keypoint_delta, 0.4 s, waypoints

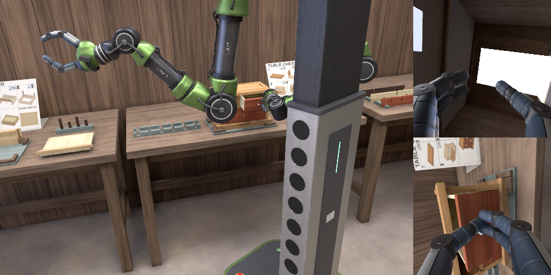R 261 529 1528, -5 51 86, 12 86 -50, 0, tips 0 -3 145, 12 4 146, -12 5 146. L -474 135 981, -97 -26 -4, -26 97 -1, 40, tips 0 29 145, 12 -28 147, -12 -28 147. Base. Camera 1489, -2 41 91, 100 5 0

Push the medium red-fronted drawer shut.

R491501544497494504499502500t500500500i500498499m500499500 L499500500i500500500m500500500 B500500500
